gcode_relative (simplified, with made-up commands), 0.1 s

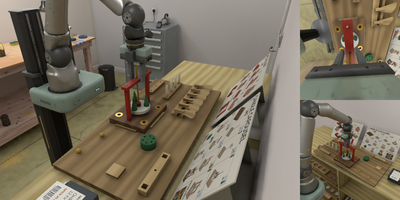R 480 -18 1046, 1 2 -100, 100 -1 1, 37. Base. Camera 903 -687 1381, -42 77 -48, 88 48 -1

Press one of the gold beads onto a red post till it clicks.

G91 G1 X-0.7 Y-0.7 Z12.1
